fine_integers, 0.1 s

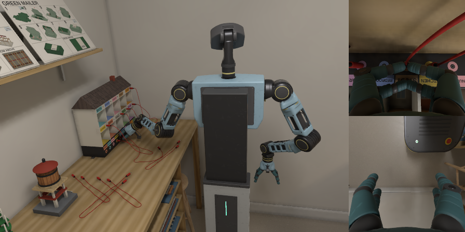R 265 -199 658, 0 0 -100, 0 100 0, 112, tips 19 -66 131, 19 66 131, -19 66 131, -19 -66 131. L 320 765 879, 1 82 -57, -100 1 0, 2, tips 19 8 108, 19 -10 109, -19 -5 107, -19 5 107. Base. Camera -1249 -123 1681, 89 28 -36, 27 -96 -8
26520,-19896,65825,4,-31395,27,11170,1857,-6587,13115,1857,6572,13120,-1857,6572,13120,-1857,-6572,13120,32045,76539,87908,-16274,16434,8563,170,1854,810,10811,1857,-979,10901,-1857,-459,10704,-1857,463,10671,0,0,0

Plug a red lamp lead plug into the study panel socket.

26488,-19889,65833,1,-31397,27,11170,1857,-6583,13117,1857,6567,13123,-1857,6567,13123,-1857,-6567,13123,31999,76476,87949,-16269,16365,8609,563,1854,1610,10911,1857,-1579,10901,-1857,-1559,10904,-1857,1563,10871,3,32,1
